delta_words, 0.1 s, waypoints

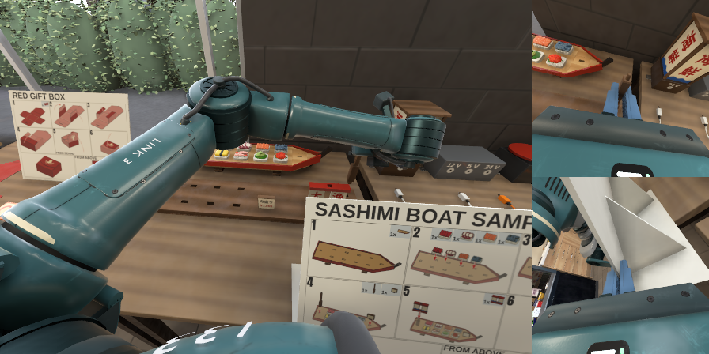R 446 311 81, -88 44 -18, 8 51 86, 3. L 249 267 442, 8 56 82, 100 0 -9, 9. Base. Head 20 40. Camera 1218, 0 64 77, 100 0 0

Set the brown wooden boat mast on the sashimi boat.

R up 1 near 1 tipaway 0 close 2 L left 24 up 22 away 10 tipaway 0 close 8 B500500500 E496499
